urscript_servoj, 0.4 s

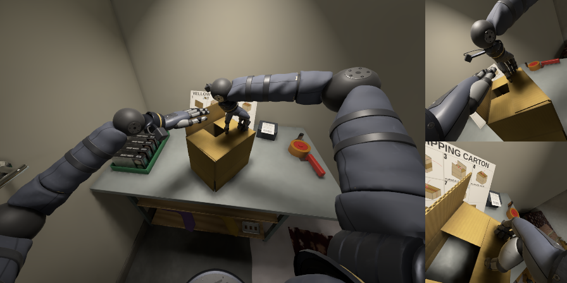R joints 112 38 -115 91 -100 97 -57, 585 -283 1020, -1 7 -100, 27 -96 -7, 59, tips 15 10 125, 21 85 125, 4 83 125, -13 85 122, -27 86 110. L joints 69 22 -60 98 71 -50 10, 550 -95 1064, 10 -44 -89, -47 77 -43, 30, tips 55 -104 74, 27 -143 97, 4 -153 102, -18 -145 97, -40 -125 84. Torso joints 679. Base. Head -19 41. Camera 128 -26 1398, 71 -25 -66, -33 -95 0
servoj([1.9581, 0.6606, -2.0119, 1.5830, -1.7527, 1.6879, -0.9947]) # right
rq_move(98) # right
set_thumb([0.015, 0.010, 0.125]) # right
set_index([0.021, 0.085, 0.125]) # right
set_middle([0.004, 0.083, 0.125]) # right
set_ring([-0.013, 0.085, 0.122]) # right
set_little([-0.027, 0.086, 0.110]) # right
servoj([1.1972, 0.3847, -1.0426, 1.7087, 1.2329, -0.8789, 0.1687]) # left
rq_move(176) # left
set_thumb([0.055, -0.104, 0.074]) # left
set_index([0.027, -0.143, 0.097]) # left
set_middle([0.004, -0.153, 0.102]) # left
set_ring([-0.018, -0.145, 0.097]) # left
set_little([-0.040, -0.125, 0.084]) # left
set_torso([0.679])
set_base([0.000, 0.000, 0.0000])
set_head([-0.3316, 0.7221])

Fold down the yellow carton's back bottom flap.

servoj([1.9475, 0.6614, -2.0119, 1.5727, -1.7460, 1.6767, -1.0066]) # right
rq_move(94) # right
set_thumb([0.015, 0.009, 0.125]) # right
set_index([0.021, 0.084, 0.125]) # right
set_middle([0.004, 0.086, 0.126]) # right
set_ring([-0.013, 0.086, 0.122]) # right
set_little([-0.027, 0.087, 0.109]) # right
servoj([1.1827, 0.2734, -0.8942, 1.2470, 1.8078, -1.0323, -0.5744]) # left
rq_move(175) # left
set_thumb([0.055, -0.104, 0.075]) # left
set_index([0.027, -0.144, 0.097]) # left
set_middle([0.004, -0.154, 0.101]) # left
set_little([-0.040, -0.124, 0.084]) # left
set_base([0.000, 0.000, 0.0004])
